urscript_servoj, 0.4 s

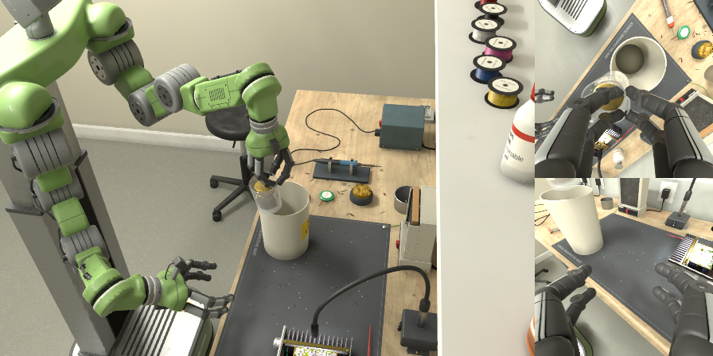R joints 46 -19 56 85 108 -128 77, 495 -315 127, 67 55 -50, 63 -78 -1, 83, tips 19 -49 147, 18 49 147, -18 49 147, -18 -49 147. L joints -31 62 53 5 106 160 -1, 584 -95 279, 6 2 -100, 77 64 6, 0, tips 19 9 145, 18 -8 146, -18 -7 146, -18 8 146. Torso joints 707. Camera 829 -1018 1119, -20 72 -66, 97 22 -6
servoj([0.8051, -0.3329, 0.9840, 1.4878, 1.8804, -2.2291, 1.3370]) # right
rq_move(87) # right
set_thumb([0.019, -0.049, 0.147]) # right
set_index([0.018, 0.049, 0.147]) # right
set_middle([-0.018, 0.049, 0.147]) # right
set_ring([-0.018, -0.049, 0.147]) # right
servoj([-0.5485, 1.0755, 0.9172, 0.0925, 1.8455, 2.7987, -0.0256]) # left
rq_move(255) # left
set_thumb([0.019, 0.009, 0.145]) # left
set_index([0.018, -0.008, 0.146]) # left
set_middle([-0.018, -0.007, 0.146]) # left
set_ring([-0.018, 0.008, 0.146]) # left
set_torso([0.707])

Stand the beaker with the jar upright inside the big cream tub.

servoj([0.8085, -0.3442, 1.0143, 1.4769, 1.8792, -2.2356, 1.3483]) # right
rq_move(86) # right
set_thumb([0.019, -0.050, 0.147]) # right
set_index([0.018, 0.050, 0.146]) # right
set_middle([-0.018, 0.050, 0.147]) # right
servoj([-0.4783, 1.0025, 1.0245, 0.0792, 1.7891, 2.8162, -0.2098]) # left
set_thumb([0.018, -0.013, 0.132]) # left
set_index([0.018, 0.027, 0.122]) # left
set_middle([-0.018, 0.026, 0.124]) # left
set_ring([-0.018, -0.027, 0.122]) # left
set_torso([0.705])
